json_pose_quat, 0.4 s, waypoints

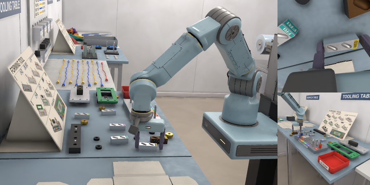R 549 275 19, 0 0 -100, -98 18 0, 67. Base. Camera 748 1255 480, -18 -94 -27, -98 17 7
{"arm": {"position": [0.549, 0.275, 0.019], "rotation": [0.001, 0.640, -0.769, -0.001], "gripper": 0.067}, "base": [0.000, 0.000, 0.000]}

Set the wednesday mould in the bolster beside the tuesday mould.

{"arm": {"position": [0.548, 0.276, 0.018]}}
